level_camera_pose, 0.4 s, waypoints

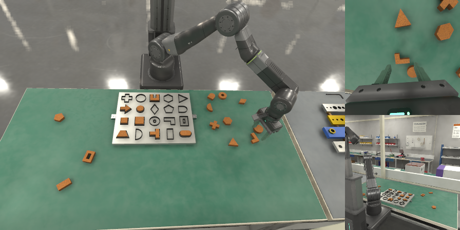R 468 791 503, 0 100 0, -36 0 93, 62. Base. Camera 853, 6 80 59, 100 -7 0
R617698376500600500464500593062 B500500500

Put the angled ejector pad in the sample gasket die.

R617708376500600500463500593062
